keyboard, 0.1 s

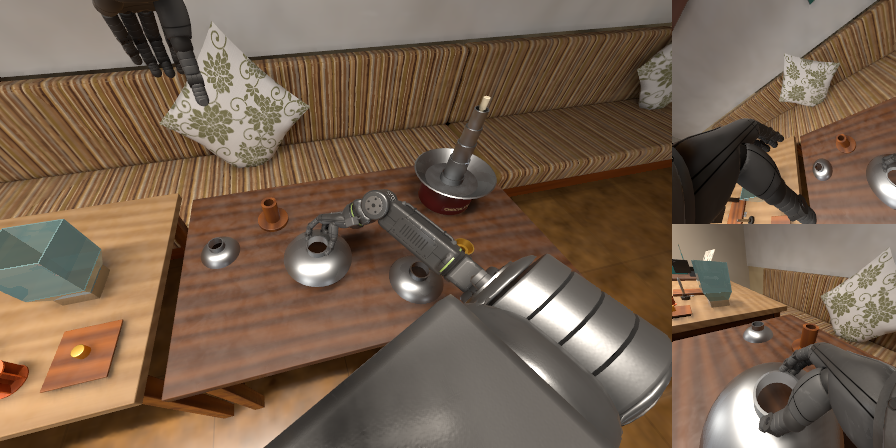R -48 566 398, -40 81 -43, -73 0 69, 55, tips 13 4 105, 20 71 105, 5 72 105, -8 34 49, -18 34 44. L -169 124 315, 0 100 0, 58 0 -81, 81, tips 13 10 103, 18 -89 104, 3 -90 105, -11 -90 102, -24 -88 86. Camera 668, 0 77 64, 100 0 0

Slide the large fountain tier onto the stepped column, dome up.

R> d15 r17 w7 e2 x15
